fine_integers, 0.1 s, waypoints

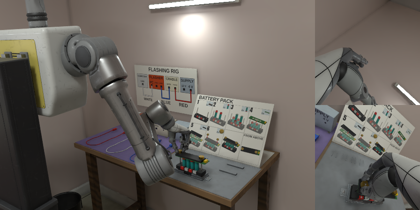R 481 -278 103, 0 0 -100, 89 -45 0, 11, tips 16 36 134, 26 64 136, 6 62 135, -11 46 60. L 514 350 608, 81 -56 17, -47 -80 -36, 104, tips 9 10 133, 25 -112 135, 7 -113 135, -11 -113 131. Base. Camera -581 -920 662, 79 56 -27, 56 -82 -6
48082,-27787,10259,26712,16487,33,1075,1620,3620,13403,2632,6387,13599,592,6242,13488,-1065,4607,6038,51394,35030,60822,16926,-9036,22683,10370,877,988,13310,2492,-11247,13485,652,-11252,13532,-1135,-11318,13131,0,0,0

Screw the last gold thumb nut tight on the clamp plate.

48139,-27594,10200,27374,15275,-46,78,1618,6612,12110,2201,4450,12791,582,5181,12959,-1059,4476,6192,51418,35070,60807,16922,-9036,22692,10370,877,986,13311,2492,-11249,13484,652,-11251,13532,-1135,-11318,13131,0,2,-5
